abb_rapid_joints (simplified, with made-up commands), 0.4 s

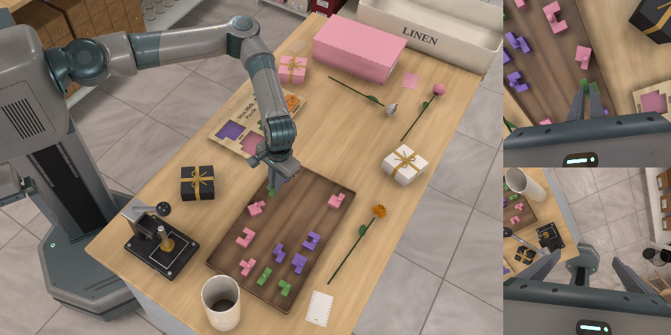R joints 119 15 -85 93 -61 100 -99, 520 2 402, 0 0 -100, 0 -100 0, 128. L joints 54 86 -61 101 86 -83 -58, 464 615 56, 0 0 -100, -95 -30 0, 12. Torso joints 766. Base. Camera 1048 244 1142, -51 25 -82, 45 89 0
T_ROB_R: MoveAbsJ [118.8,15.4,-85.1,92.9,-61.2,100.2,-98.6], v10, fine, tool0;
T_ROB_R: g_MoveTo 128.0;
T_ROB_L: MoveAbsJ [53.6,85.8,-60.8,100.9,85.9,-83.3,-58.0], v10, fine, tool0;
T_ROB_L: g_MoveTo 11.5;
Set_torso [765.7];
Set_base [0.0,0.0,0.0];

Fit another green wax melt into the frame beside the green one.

T_ROB_R: MoveAbsJ [118.9,15.4,-85.1,93.0,-61.2,100.2,-98.6], v10, fine, tool0;
T_ROB_L: MoveAbsJ [55.9,95.4,-57.7,105.2,92.1,-87.3,-40.4], v200, fine, tool0;
T_ROB_L: g_MoveTo 6.6;
Set_base [-0.1,0.0,0.0];
